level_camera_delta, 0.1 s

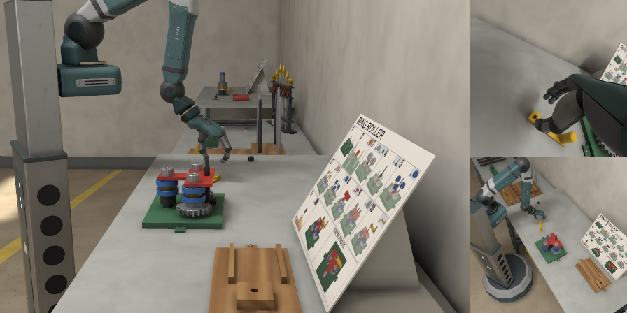R -60 360 1506, 7 98 17, 92 0 -40, 44, tips 15 17 124, 24 76 126, 7 76 126. Base. Camera 437, 0 23 97, 100 -1 0

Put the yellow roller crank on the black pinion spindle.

R504515498501502499491t501508499i499495499m499495498 B500500500
